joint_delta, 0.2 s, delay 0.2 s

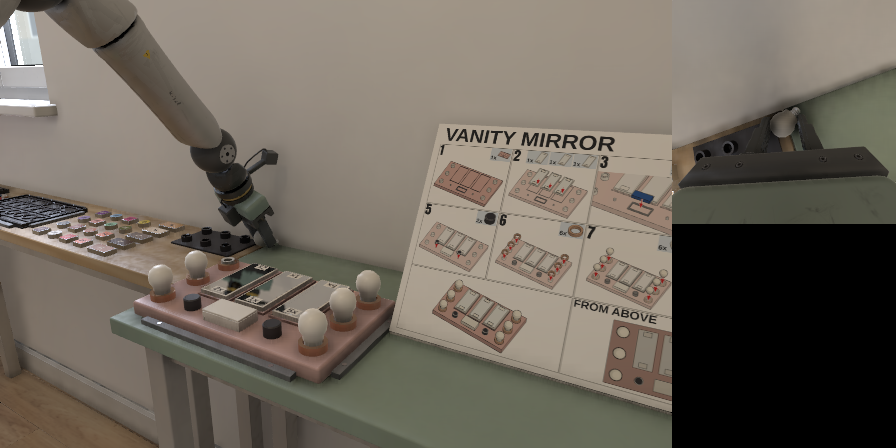R joints -55 51 -3 88 12 10 9, 464 561 743, 32 42 -85, 59 -79 -17, 38. Torso joints 419. Base. Camera 489 -390 1061, 12 95 -30, 99 -13 -1

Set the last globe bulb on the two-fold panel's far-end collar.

R561474563519473515437494 B500500500
